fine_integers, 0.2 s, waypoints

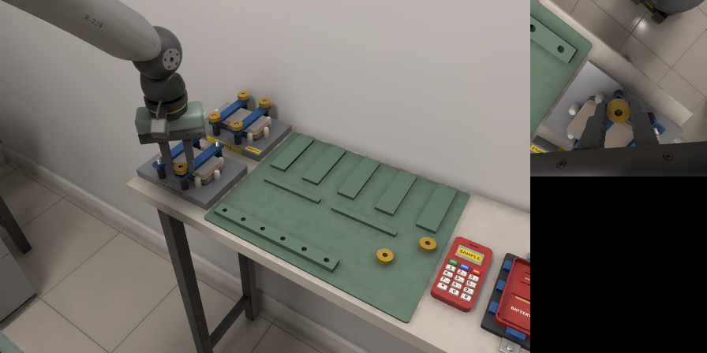R 512 20 923, 0 0 -100, -68 73 0, 26. Base. Camera 98 -479 1439, 60 45 -66, 57 -82 -4
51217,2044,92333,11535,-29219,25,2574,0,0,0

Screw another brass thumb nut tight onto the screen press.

51199,2049,92246,3851,-31173,24,0,-19,-2,0
